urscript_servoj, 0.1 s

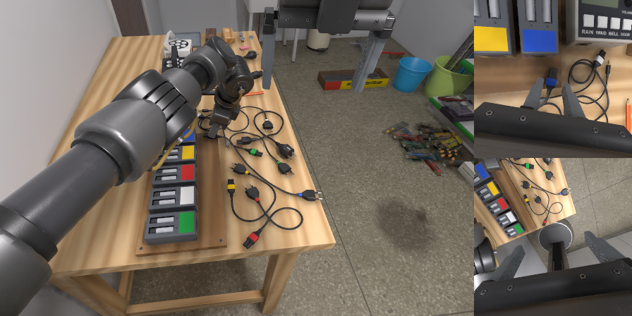R joints 159 0 -139 101 -28 60 -166, 452 -72 387, 0 0 -100, 0 -100 0, 110. L joints 88 -20 137 16 49 62 155, 724 119 55, 16 33 -93, 99 -7 14, 34. Torso joints 698. Camera 130 6 573, 68 5 -73, 7 -100 0
servoj([2.7818, 0.0033, -2.4306, 1.7649, -0.4838, 1.0501, -2.8921]) # right
rq_move(0) # right
servoj([1.5428, -0.3417, 2.3910, 0.2759, 0.8528, 1.0784, 2.6994]) # left
rq_move(175) # left
set_torso([0.698])

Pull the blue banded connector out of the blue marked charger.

servoj([2.7840, 0.0039, -2.4312, 1.7636, -0.4841, 1.0529, -2.8933]) # right
servoj([1.6269, -0.3594, 2.3986, 0.3104, 0.9609, 1.0939, 2.7704]) # left
rq_move(92) # left
set_torso([0.697])
